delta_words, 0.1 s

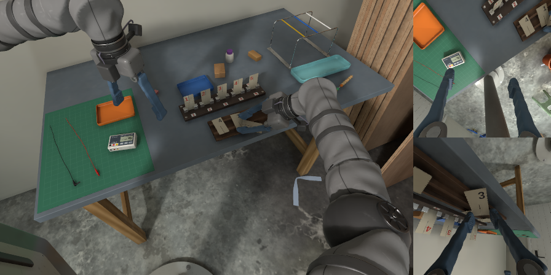R 81 575 485, -65 70 31, -19 25 -95, 35. L -204 400 410, 0 100 0, 90 0 -43, 124. Camera 609, -6 80 60, 100 7 0

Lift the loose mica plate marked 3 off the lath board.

R up 7 tipaway 0 close 11
